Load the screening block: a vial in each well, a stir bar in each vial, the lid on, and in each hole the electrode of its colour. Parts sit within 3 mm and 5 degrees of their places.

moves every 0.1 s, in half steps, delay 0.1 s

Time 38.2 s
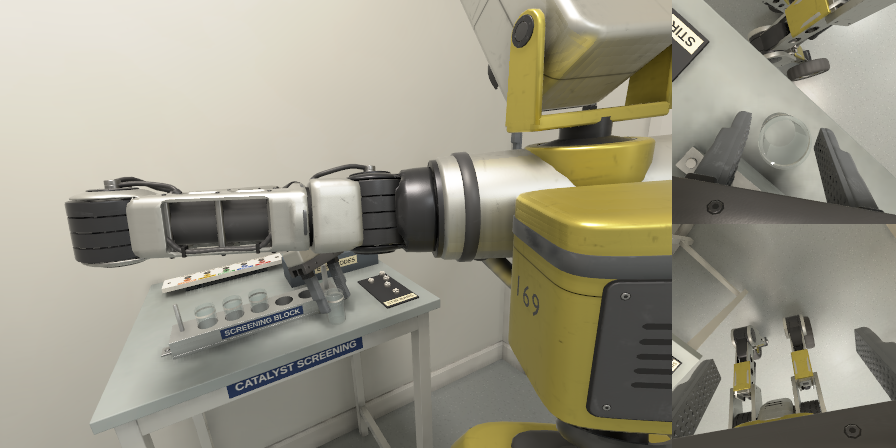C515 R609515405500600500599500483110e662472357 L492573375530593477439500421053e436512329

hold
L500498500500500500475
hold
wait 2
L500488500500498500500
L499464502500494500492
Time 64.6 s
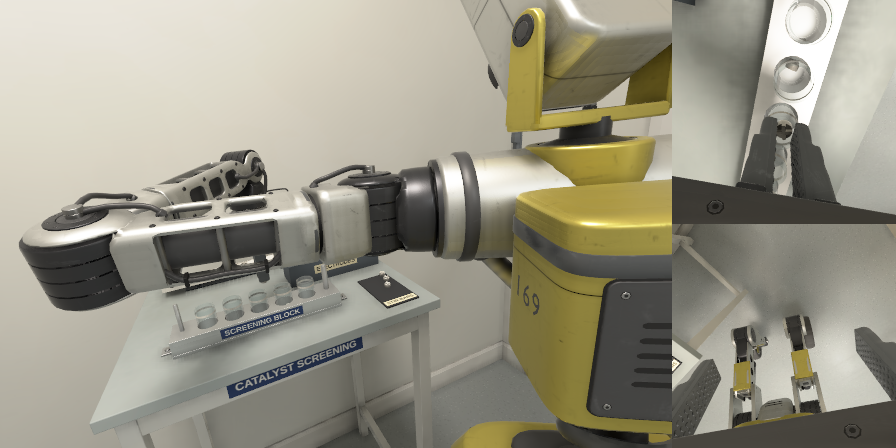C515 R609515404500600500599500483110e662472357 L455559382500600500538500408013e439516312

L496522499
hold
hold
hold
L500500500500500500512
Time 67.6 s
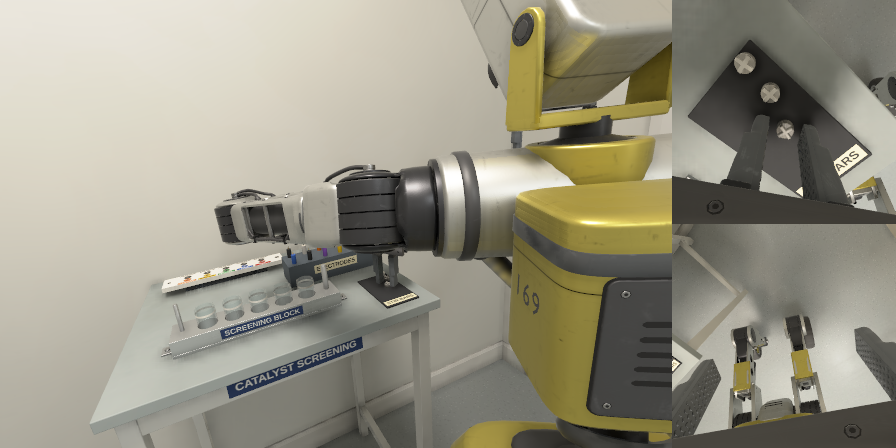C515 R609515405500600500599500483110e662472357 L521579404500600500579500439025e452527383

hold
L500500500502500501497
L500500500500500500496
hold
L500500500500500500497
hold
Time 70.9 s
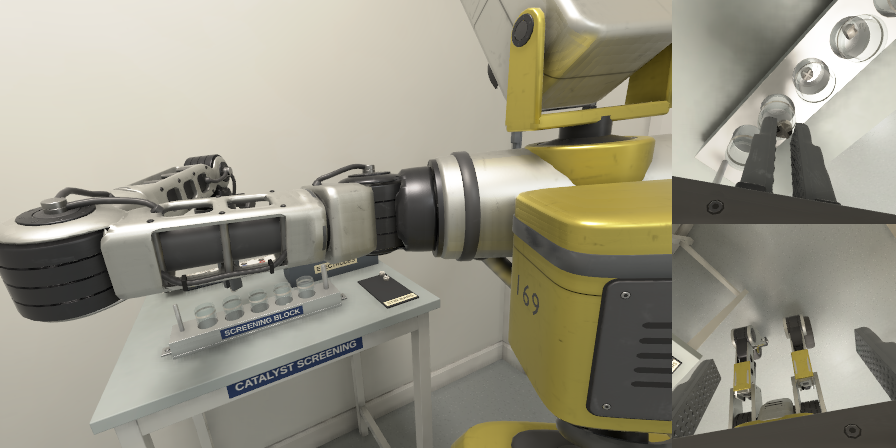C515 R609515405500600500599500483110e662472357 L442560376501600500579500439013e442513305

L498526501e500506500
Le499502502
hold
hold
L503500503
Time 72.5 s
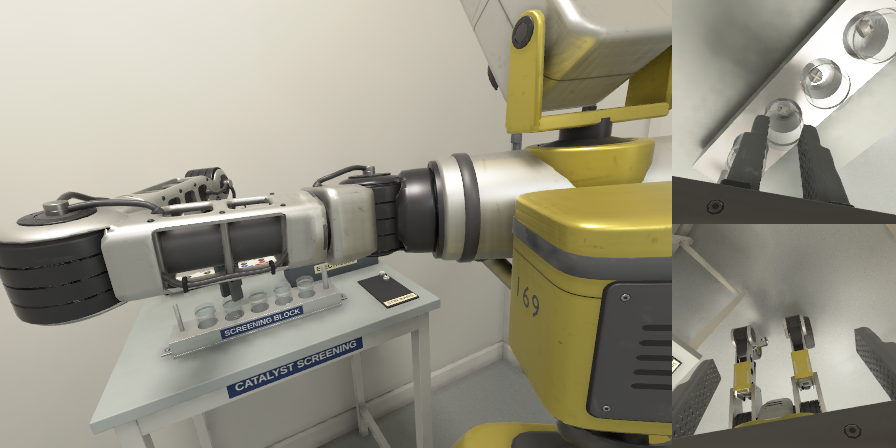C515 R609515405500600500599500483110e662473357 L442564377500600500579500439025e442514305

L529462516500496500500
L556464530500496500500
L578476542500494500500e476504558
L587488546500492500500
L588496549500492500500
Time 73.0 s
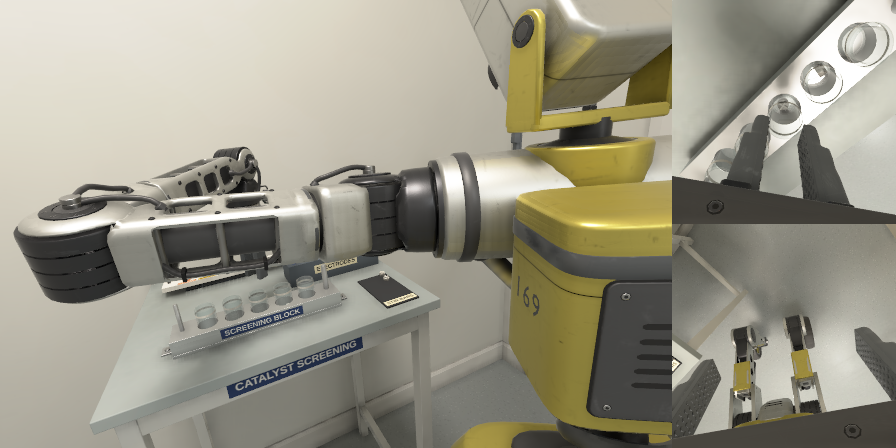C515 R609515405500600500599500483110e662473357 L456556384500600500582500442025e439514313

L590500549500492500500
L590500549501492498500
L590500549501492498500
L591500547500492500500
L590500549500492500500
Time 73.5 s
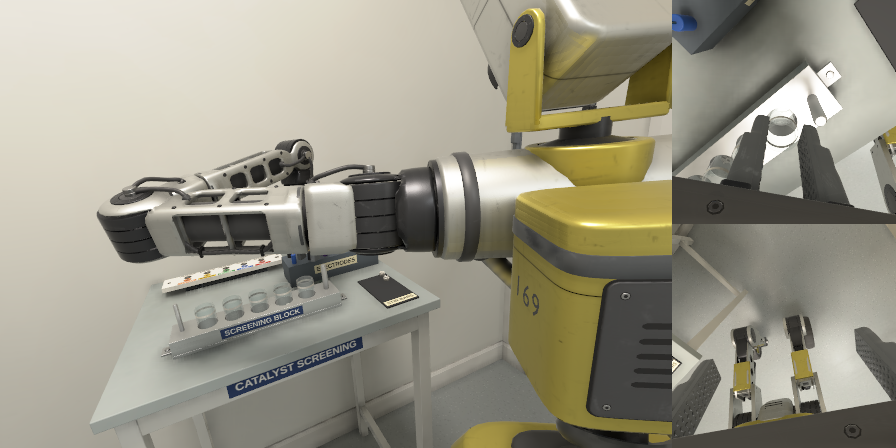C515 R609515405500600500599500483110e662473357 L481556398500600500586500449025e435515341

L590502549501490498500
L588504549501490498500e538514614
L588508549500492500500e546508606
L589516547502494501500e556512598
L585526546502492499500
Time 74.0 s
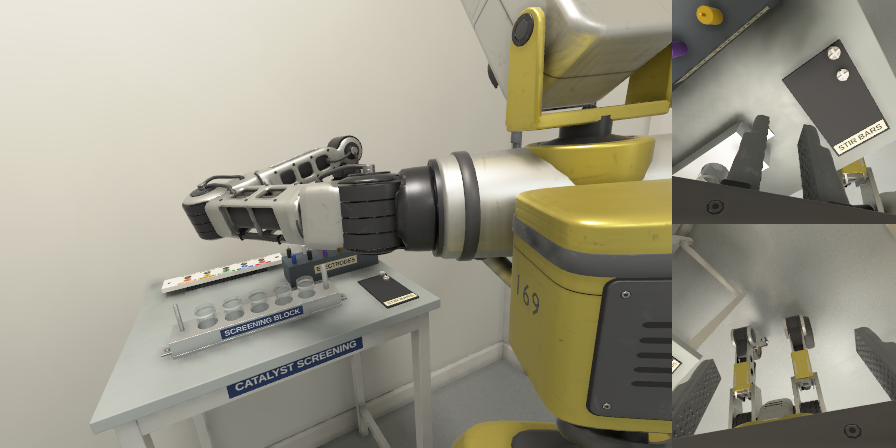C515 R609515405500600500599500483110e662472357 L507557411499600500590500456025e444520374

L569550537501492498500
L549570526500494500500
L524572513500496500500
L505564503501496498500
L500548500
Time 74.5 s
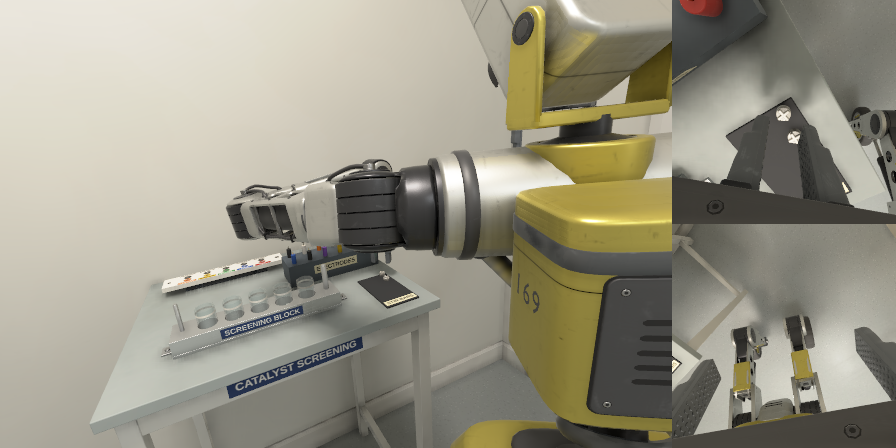C515 R609515405500600500599500483110e662472358 L520573418499600499592500461025e456527388

L500530500
L500514500
L498504499
hold
hold
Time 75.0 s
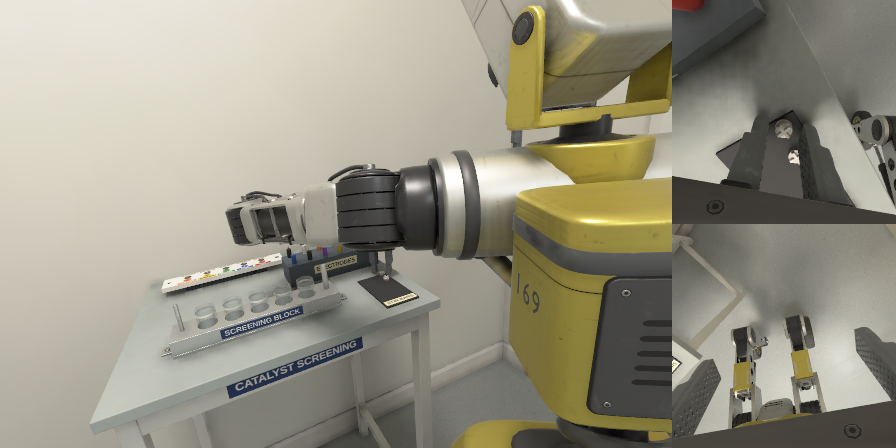C515 R609515405500600500599500483110e663472358 L520579418500600500592500462025e455529387

L500500500500500500497
L500500500500500500496
hold
L500500500500500500497
hold
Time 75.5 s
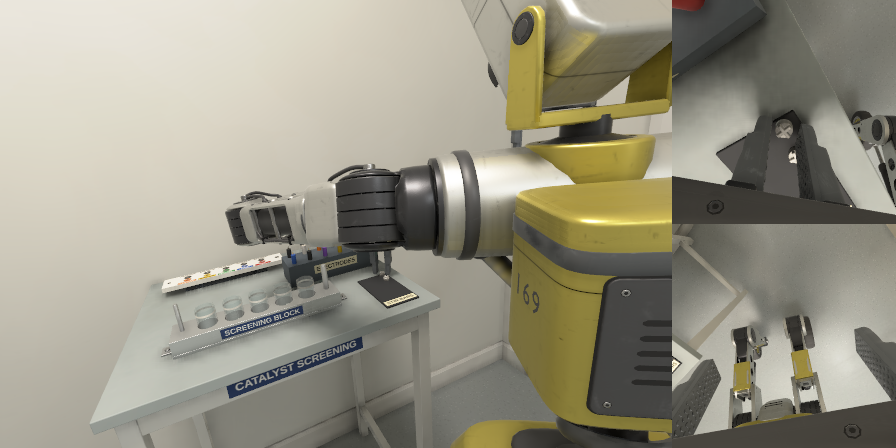C515 R609515405500600500599500483110e662472358 L520579418500600500592500462018e455529387

L500500500500500500497
hold
L500500500500500500497
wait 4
L500478500
L500454500
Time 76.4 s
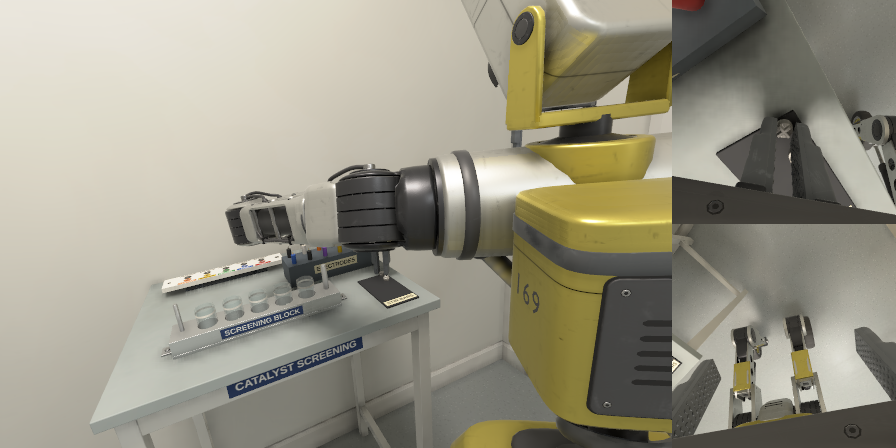C515 R609515405500600500599500483110e662472358 L520579418500600500592500462013e455529387

L496428499
L488414492
L458424478
L431446463
L417468455
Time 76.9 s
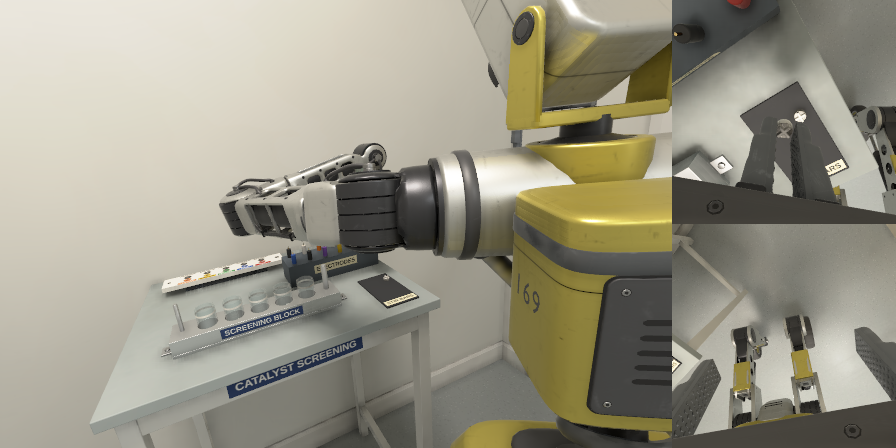C515 R609515405500600500599500483110e662472358 L516561416500600500592500462013e453523385

L411482453
L409490453
L409496453
L410500451
L410500451e479484380
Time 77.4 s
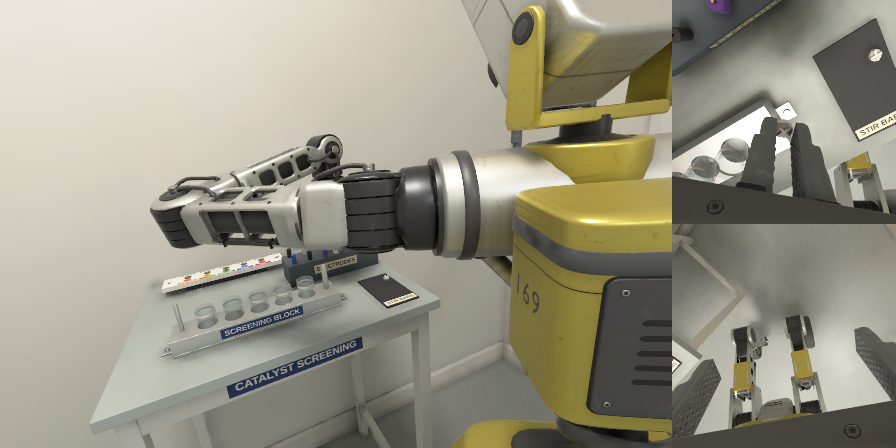C515 R609515405500600500599500483110e662472358 L491555403500600500592500462013e438517358

L409498453e490490383
L409500453
L409500453499500502500
L410500451
L409500453
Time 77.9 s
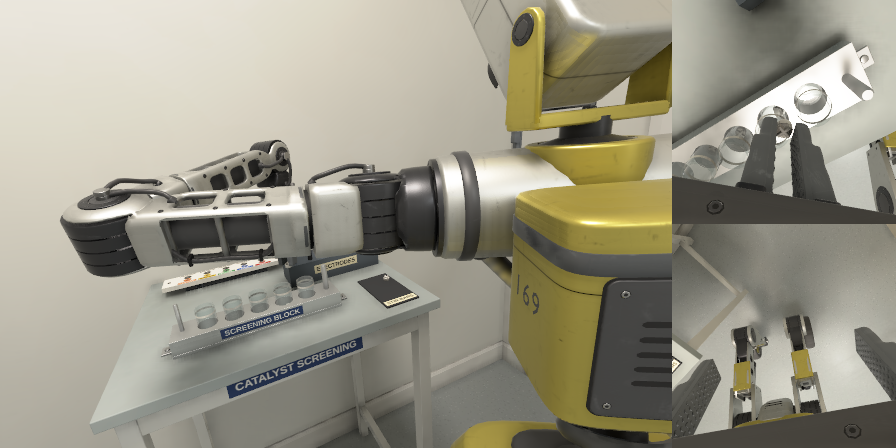C515 R609515405500600500599500483110e662472357 L466555390500600500592500462013e436514325

L409500453e522504425
L409502453e523506438
L409506453e522502448
L415518454e521506454
L426532459
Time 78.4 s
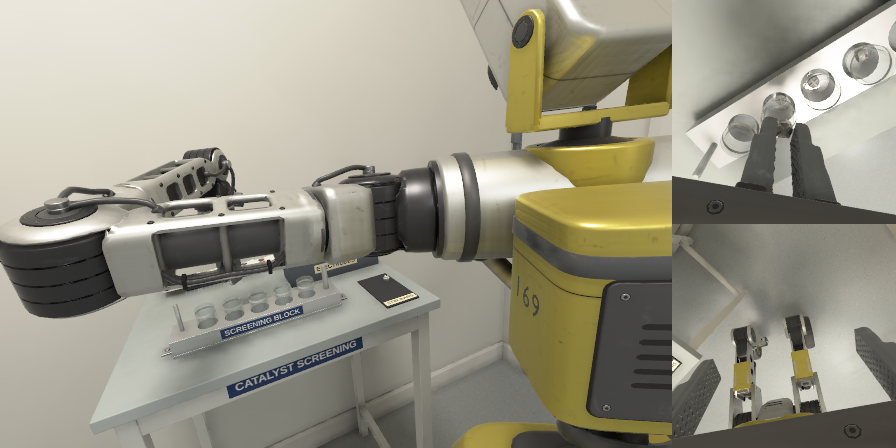C515 R609515405500600500599500483110e662473357 L441556377500600500592500462013e442514305

L455538475
L481534493
L496520501
hold
hold
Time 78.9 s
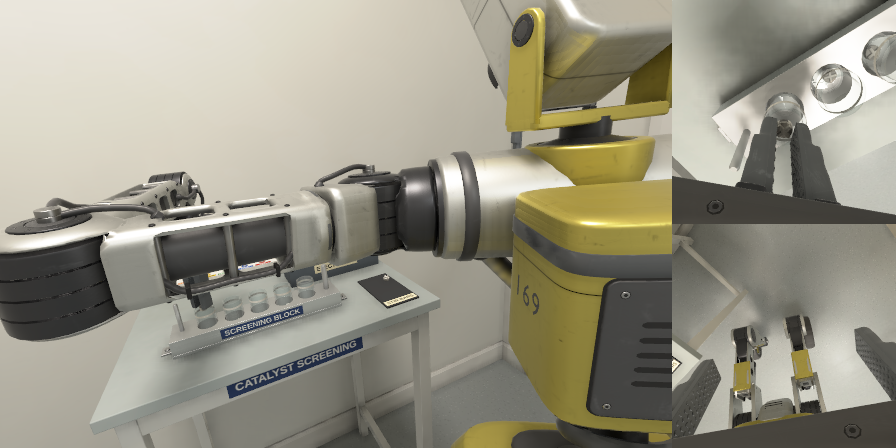C515 R609515405500600500599500483110e662472357 L430564371500600500592500462013e444515300

hold
L500500500500500500512
hold
hold
hold
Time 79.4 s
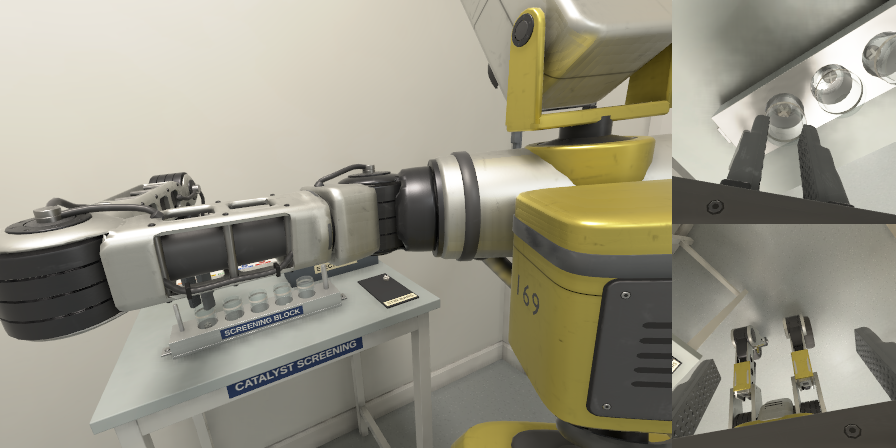C515 R609515405500600500599500483110e662472358 L430564371500600500592500462025e444515300

L500498500
L500496500
hold
hold
hold
L515478506
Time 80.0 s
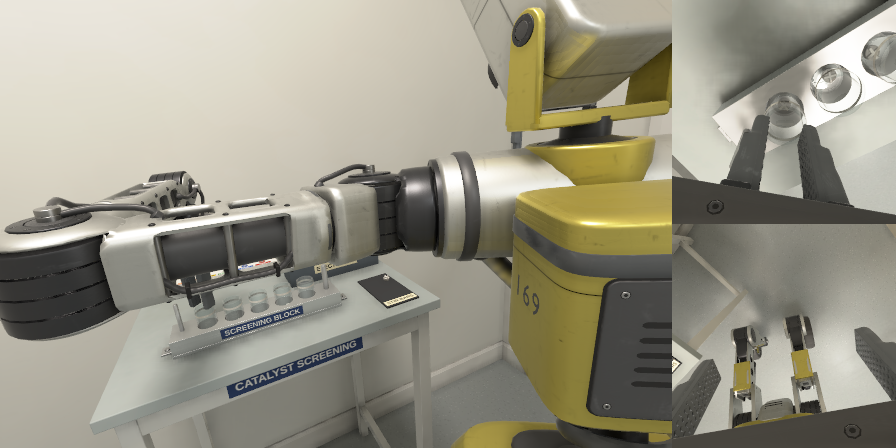C515 R609515405500600500599500483110e662472358 L430564371500600500592500462025e444515300

L533460515
L559464526
L579476536e483500533
L590488541e478504542
L594496542e477504556
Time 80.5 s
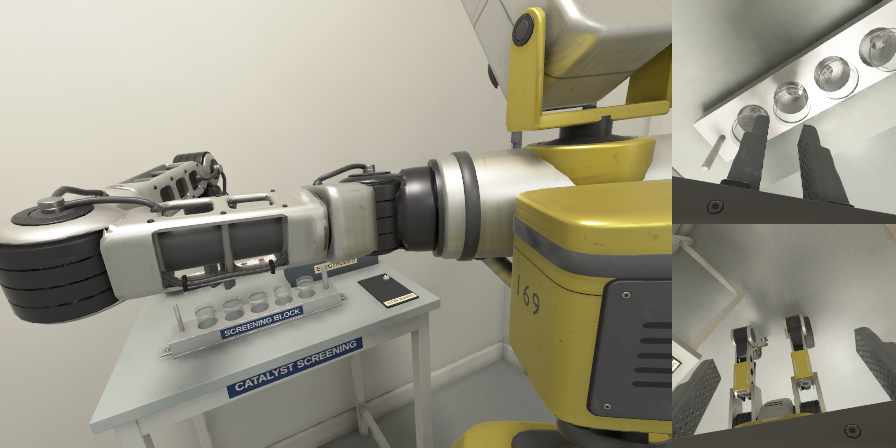C515 R609515405500600500599500483110e662472358 L442556376500600500592500462025e442513305

L594498542
L594500542
L594500542
L594500542
L594500542
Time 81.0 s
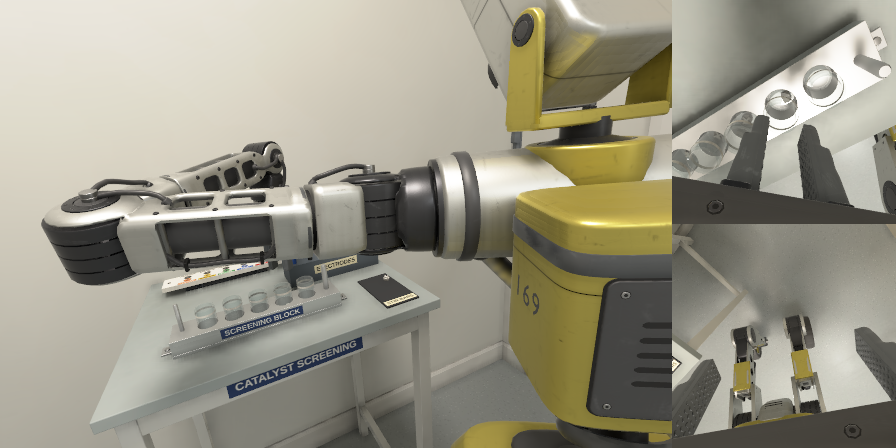C515 R609515405500600500599500483110e662472358 L468556388499600500592501462025e436513325

L594500542
L592502543
L592502543
L594504542
L594508542e547516616
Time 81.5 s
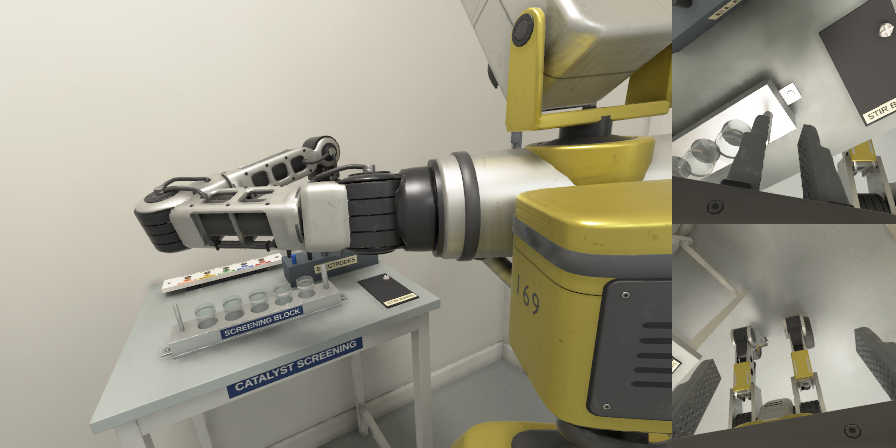C515 R609515405500600500599500483110e662472358 L495556399499600500592500462025e438518358

L592516542e553510603
L588526541e556514590
L572550532e549526565
L550570522
L524572511
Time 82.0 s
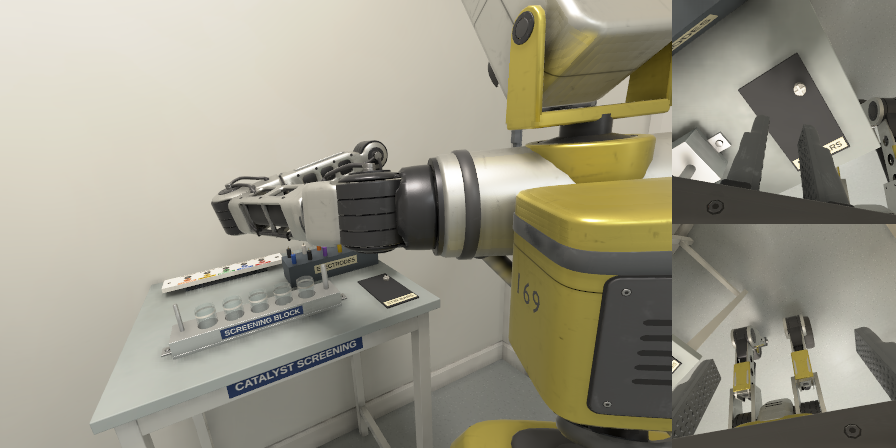C515 R609515405500600500599500483110e662472358 L519563410499600500592501462025e453523385

L507566504
L500550500
L498532499
L500514500
L500504500
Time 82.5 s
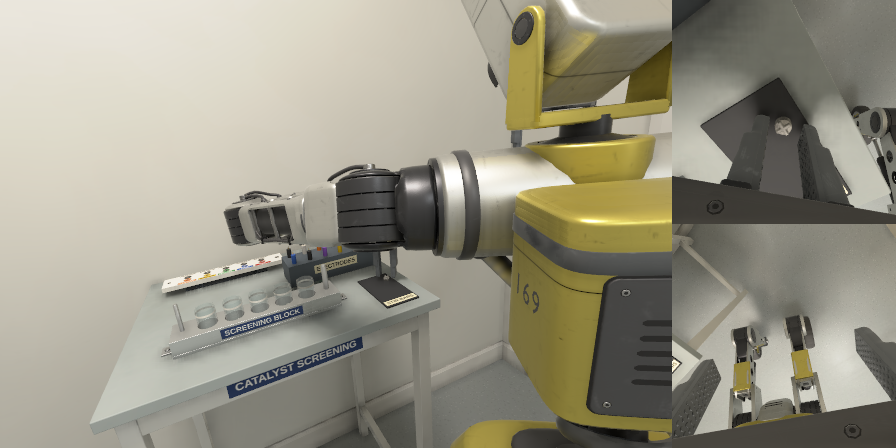C515 R609515405500600500599500483110e662472358 L522578411500600500592500462025e455529386

hold
hold
L500500500500500500497
hold
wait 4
L500498500500500500497
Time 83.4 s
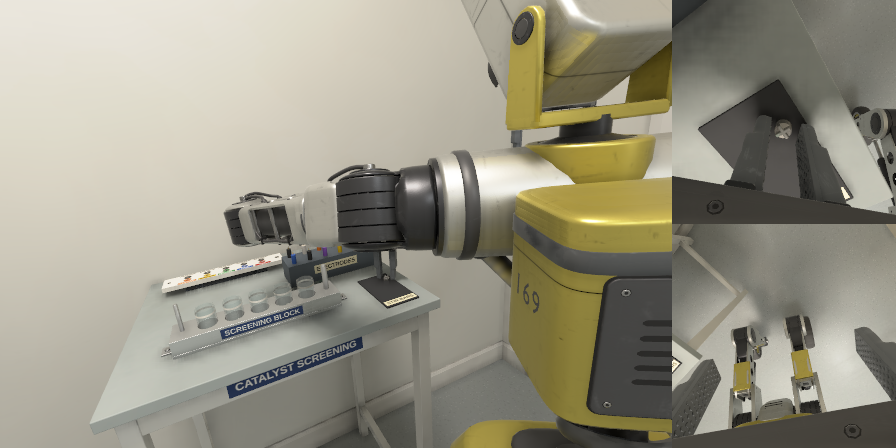C515 R609515405500600500599500483110e662472358 L522579411500600500592500462022e455530386

hold
L500500500500500500497
hold
L498500499500500500497
hold
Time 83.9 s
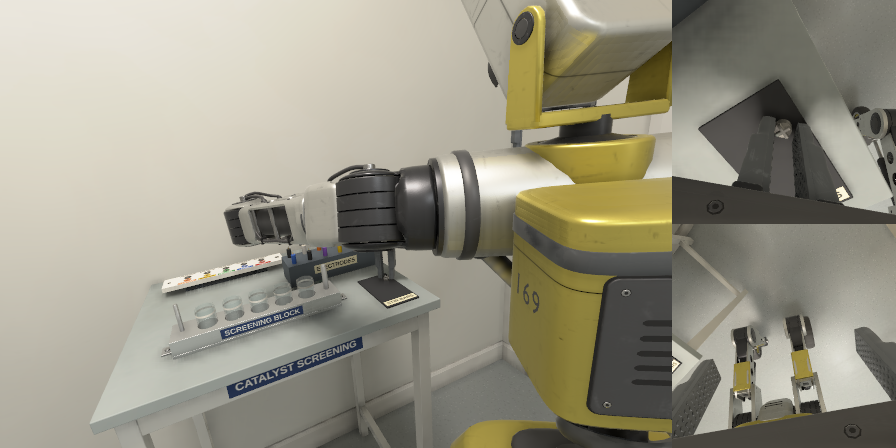C515 R609515405500600500599500483110e662472358 L522579411500600500592500462013e455530386

L500500500500500500497
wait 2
L500500500500500500496
L500498500500500500509
L500482500
L500460500
L493434496
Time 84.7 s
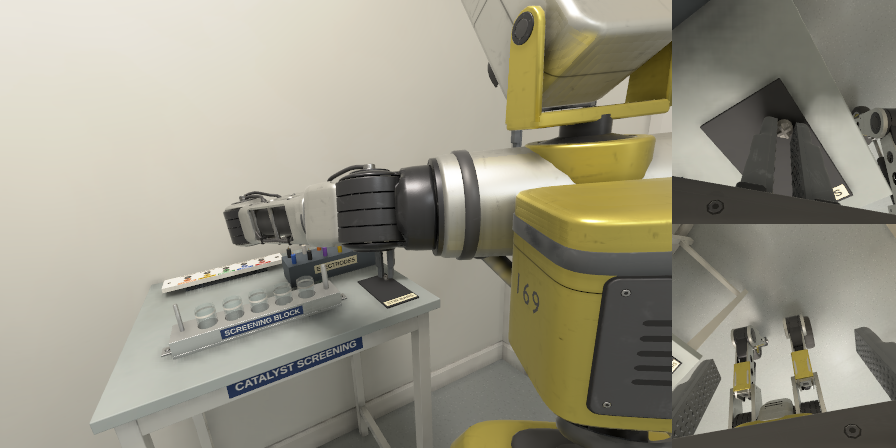C515 R609515405500600500599500483110e662472358 L522577411500600500592500462013e455529386

L482418491
L460428481
L436446470
L419466462
L414480458
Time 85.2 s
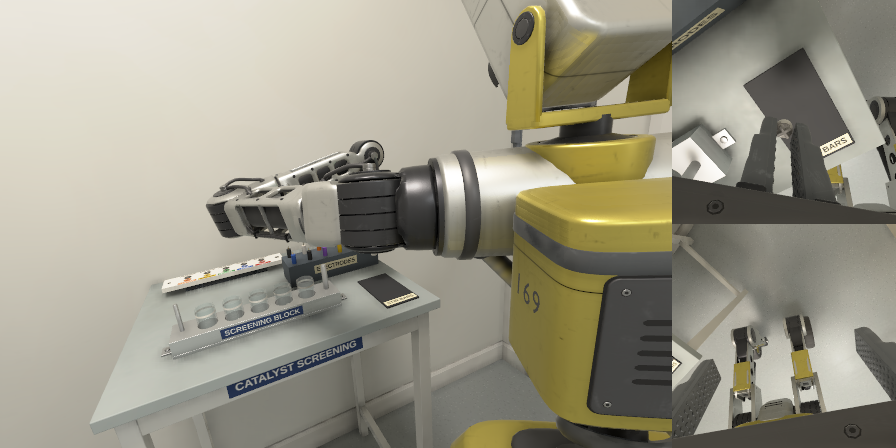C515 R609515405500600500599500483110e662472358 L513559407500600500592500462013e449522380

L414486458
L414488458
L414490458
L413496460e481486385
L424518465
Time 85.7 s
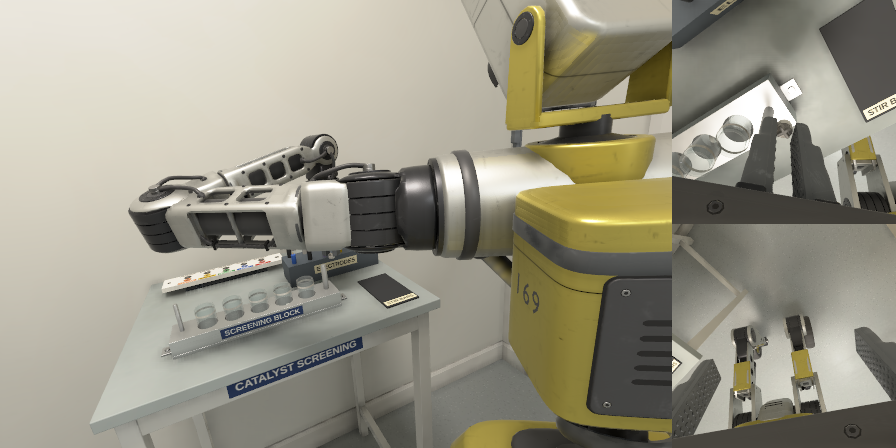C515 R609515405500600500599500483110e663472358 L489555396500600500592500462013e436516349

L441540472
L467546485
L489536495
L498520499
hold
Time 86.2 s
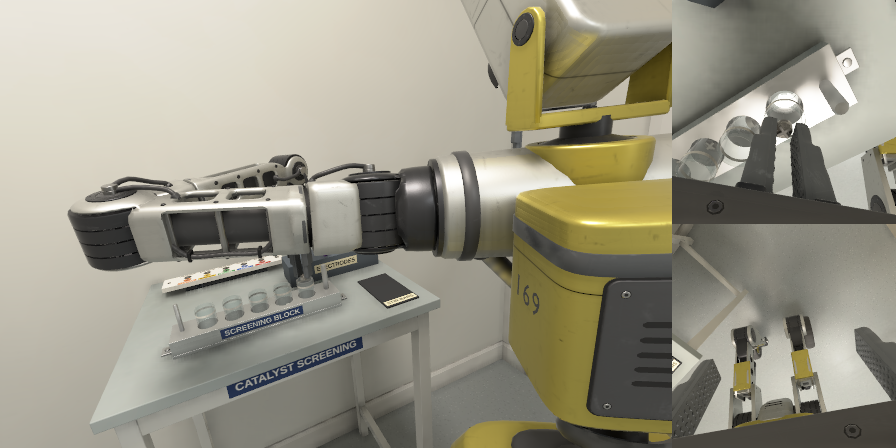C515 R609515405500600500599500483110e662472358 L476563390500600500592500462013e435513330

hold
hold
L501500502
L503500505
hold
hold
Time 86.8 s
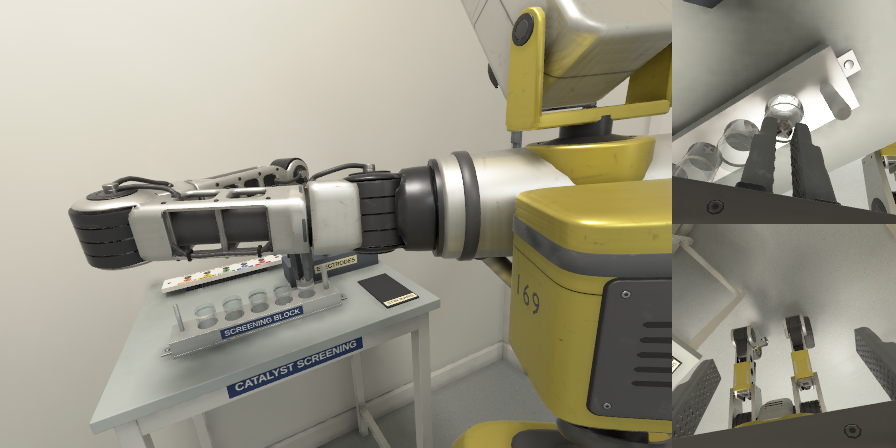C515 R609515405500600500599500483110e662472358 L476564390500600500592500462013e435513331

hold
L501498502
L501498504
hold
hold
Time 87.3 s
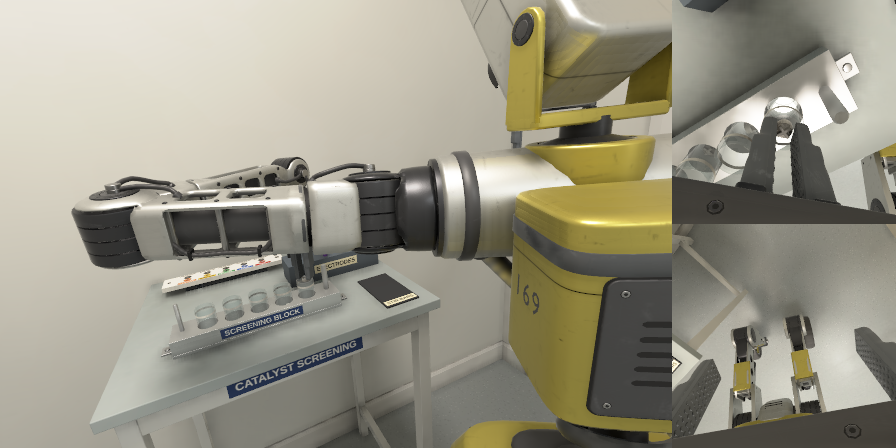C515 R609515405500600500599500483110e662472358 L476564391500600500592500462013e435513332

hold
L500500500500500500512
hold
hold
hold
hold
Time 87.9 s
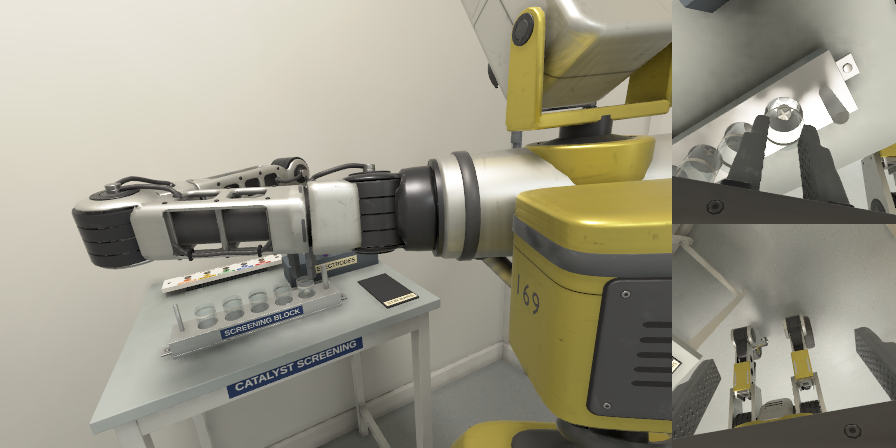C515 R609515405500600500599500483110e662472358 L476564391500600500592500462025e435513332

L500498500
L500496500
hold
hold
hold
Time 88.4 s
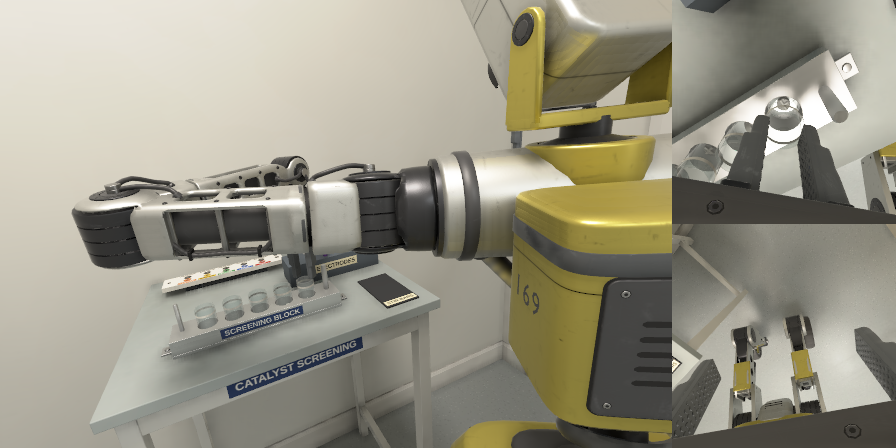C515 R609515405500600500599500483110e662472358 L476563391500600500592500462025e435513332

L501494502500510500531
L502488507500520500500
L502488509500528500500
L501488511500536500500
L501490511500538500500
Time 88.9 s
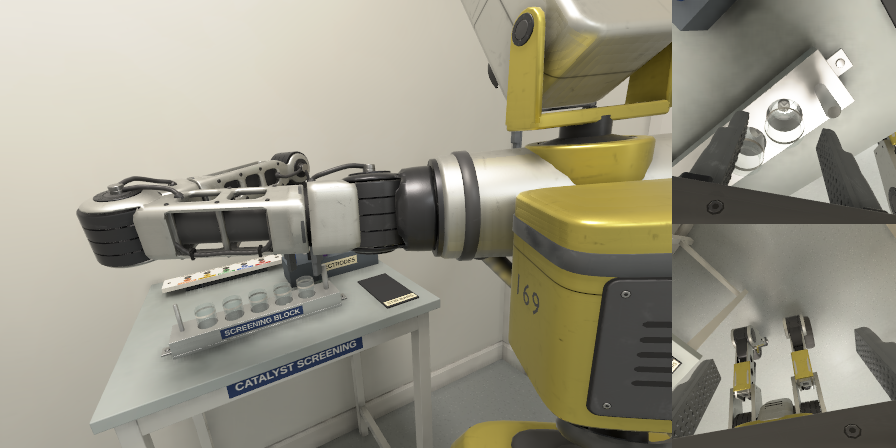C515 R609515405500600500599500483110e662472358 L477561392500600500585500447056e435514334

L499492512500536500500
L497494512500536500500
L499496510500538500500
L499498510500538500500
L497498510500536500500
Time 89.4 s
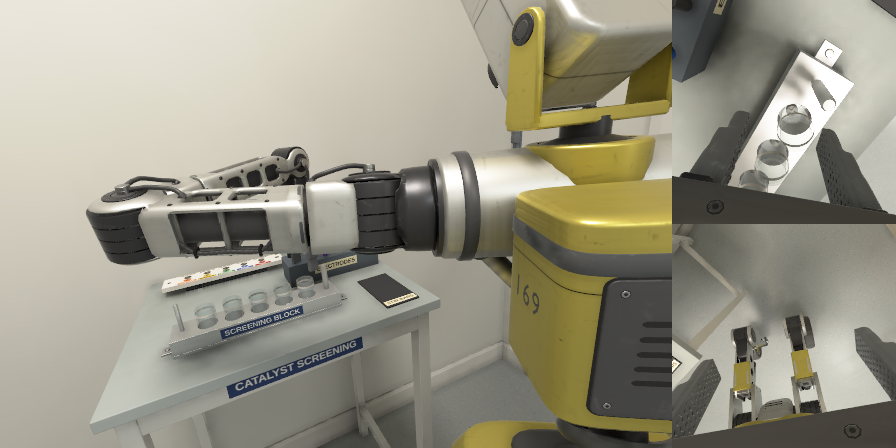C515 R609515405500600500599500483110e662472358 L477559396500600500560500420056e435514337

L498498508500536500500
L500498508500536500500
L500500508500536500500
L500500506500538500500
L501502504500538500500
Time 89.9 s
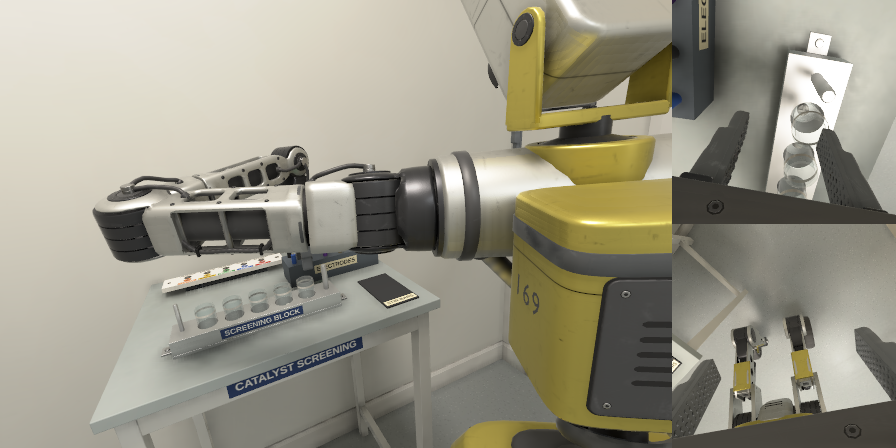C515 R609515405500600500599500483110e662472357 L476559398500600500528500404056e435514339

L501504504500536500500
L503508505500536500500
L503510503500536500500
L504512499500530500500e498510501
L504512499500520500500e500506500
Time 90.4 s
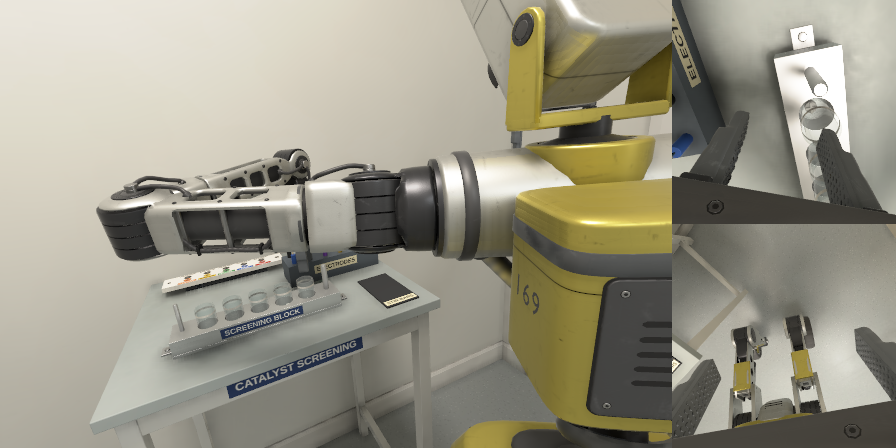C515 R609515405500600500599500483110e662472358 L477561399500600500494500400056e435515341

L504508501500510500500
hold
L500500500
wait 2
L498506499
L498512501
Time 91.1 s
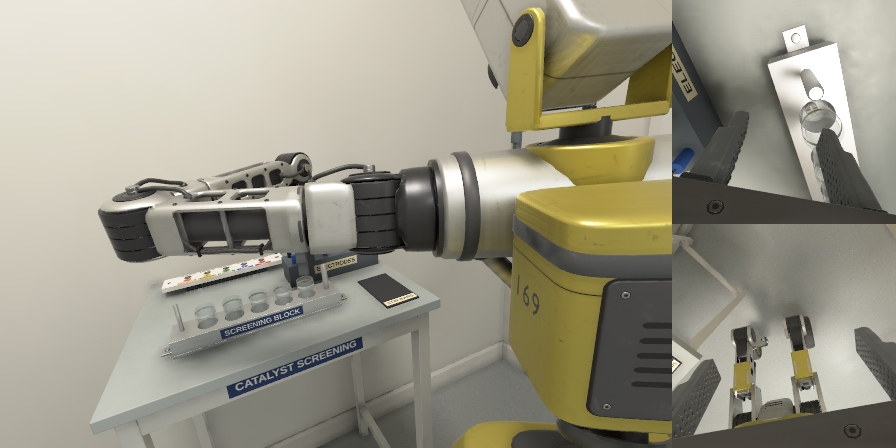C515 R609515405500600500599500483110e662472358 L477562399500600500487500401056e435515341

L499524502
L500534500
L501550498498500499500
L499562498496500501500
L498548499
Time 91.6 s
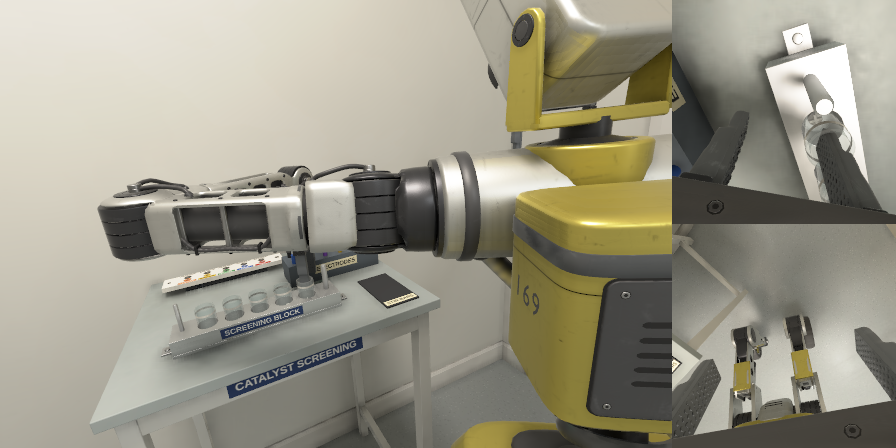C515 R609515405500600500599500483110e662472358 L477570399500600499487499401056e435515341

L500524500
L501508498498500499500
L501504496494500500500
L499504496492500500500
L499504496494500500500
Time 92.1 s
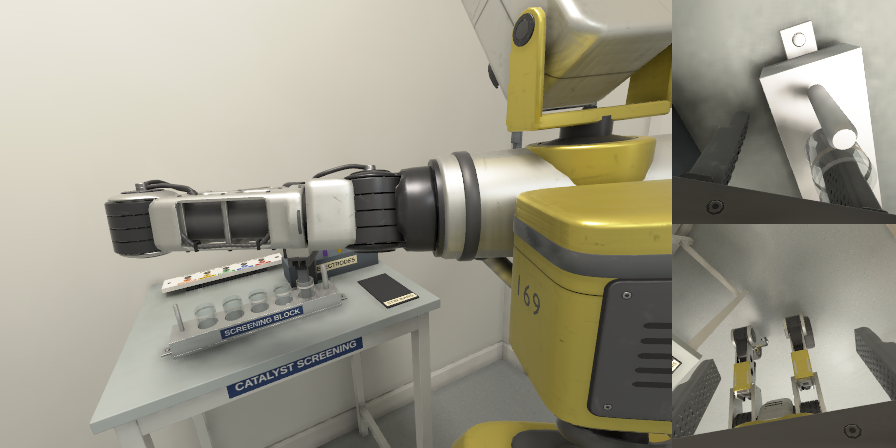C515 R609515405500600500599500483110e662472357 L477577398499600496487496401056e435515343

L500504494493500502500
L502504494493500502500
L501500498
L500492500501500498500
L501484504511500497500
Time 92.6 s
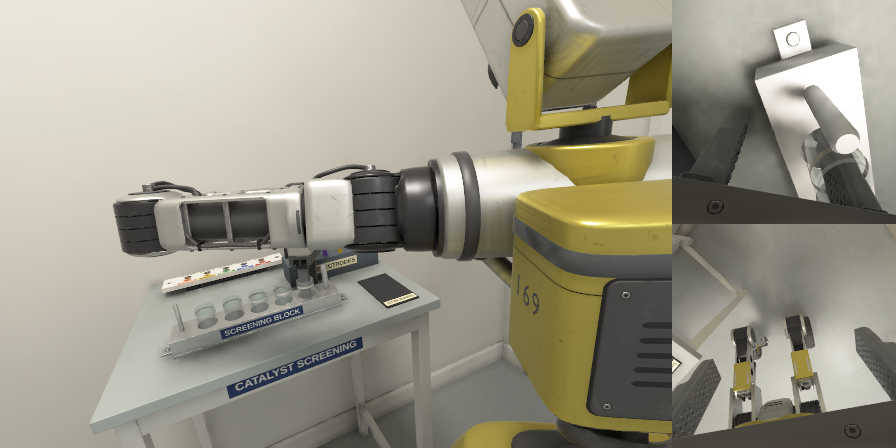C515 R609515405500600500599500483110e662472358 L477578398498599490487490401056e435516345

L502476509521500497500
L500466506
L499458504504500499500
L499450502
L500446500
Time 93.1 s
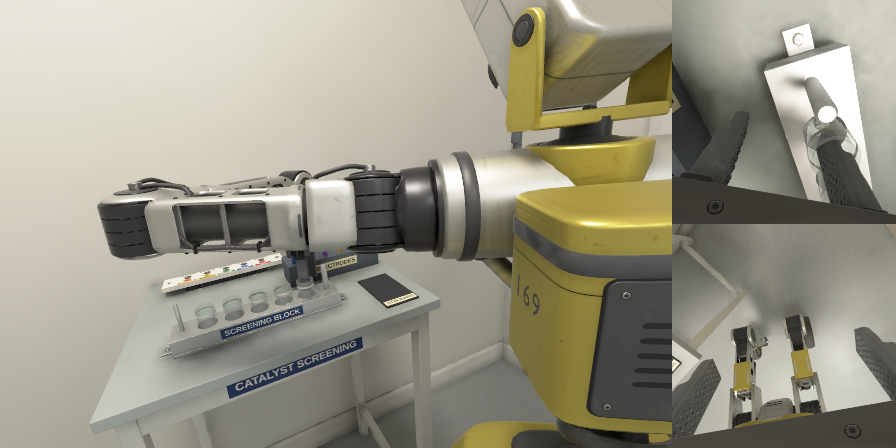C515 R609515405500600500599500483110e662472357 L477570399500600500487500401056e435514340

L500466500
L500490500
hold
hold
L481486493500506500516e498504483
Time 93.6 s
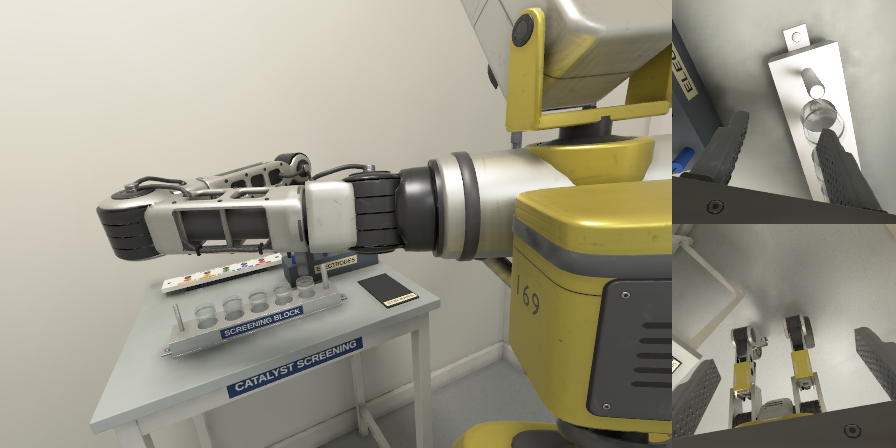C515 R609515405500600500599500483110e662472358 L477562399500600500487500401056e435515341

L459472483500516500500
L434480470500526500500
L413494460500532500500
L404500455500534500500
L408506457499534502500e516498426
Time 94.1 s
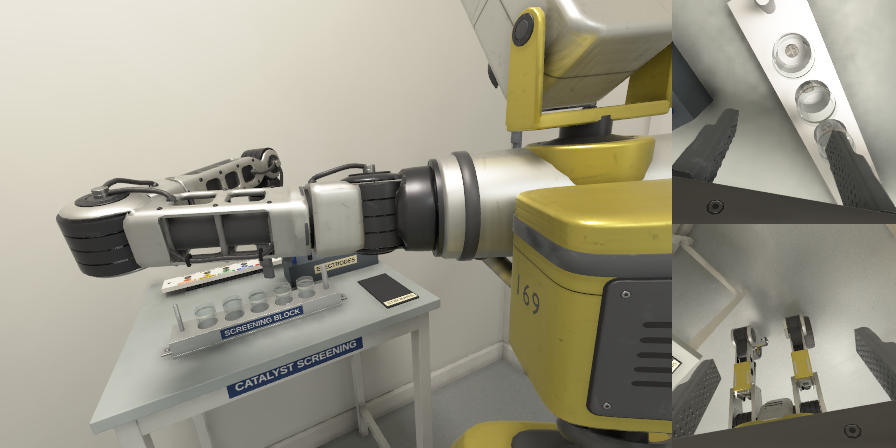C515 R609515405500600500599500483110e662472358 L460558392501600500466501406072e436514327

L430516467499528502500e514502450
L456524478500518500500e509506465
L478518490e505504483
Le502496494
hold
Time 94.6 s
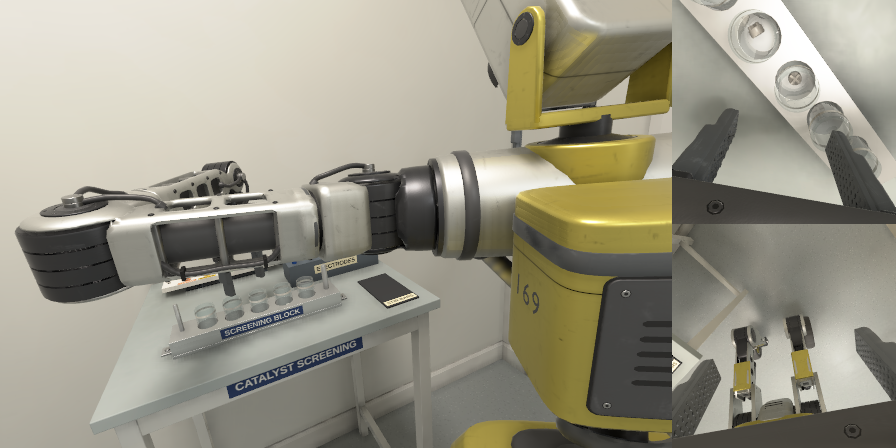C515 R609515405500600500599500483110e662472358 L447562385501600500450501413072e439514313

hold
hold
hold
L502506501
L501512502
L499522502
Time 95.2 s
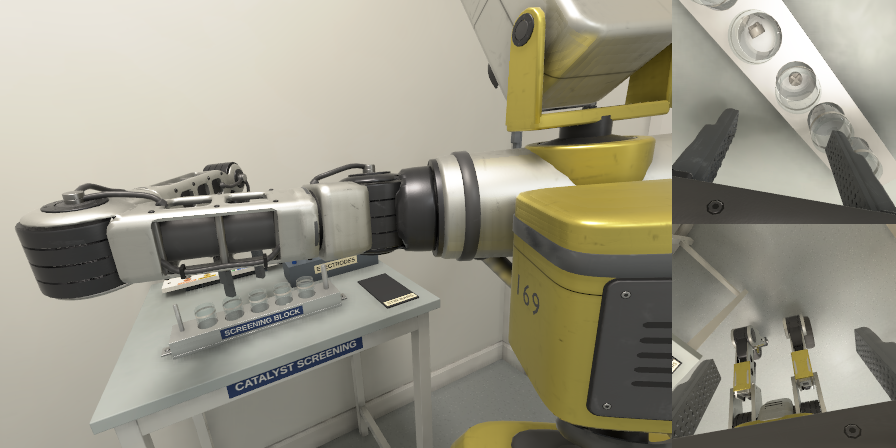C515 R609515405500600500599500483110e662472358 L447563385500600500450500413072e439513313

L500534500
L501550498
L501560498499502502500e499504504
L500546500
L500524500500500500500
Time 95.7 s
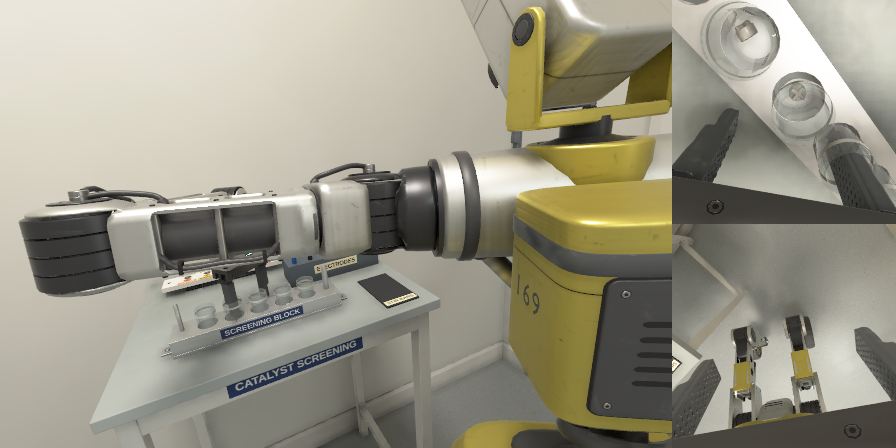C515 R609515405500600500599500483110e662472358 L447575385500600499450499414072e439513314

L499510498496498501500
L497506497493500502500
L497506497493500504500
L497506495493500504500
L497506495493500504500
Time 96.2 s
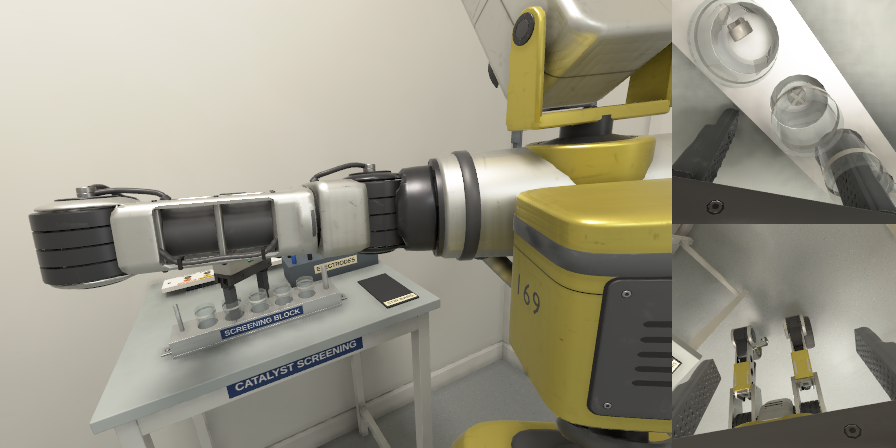C515 R609515405500600500599500483110e662472358 L446577385497600495450494414072e438513316

L497506495495500503500
L497500497498500501500
L498492499
L503484505510500494500
L506476510517500490500
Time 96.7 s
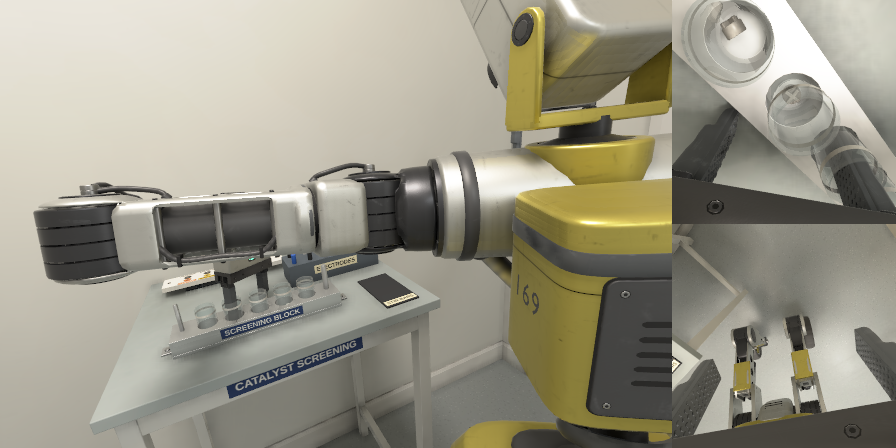C515 R609515405500600500599500483110e662472358 L446577384495600492450491414072e437512318

L504466507515500492500
L501458502e504510486
L500450500
L500446500
L500466500
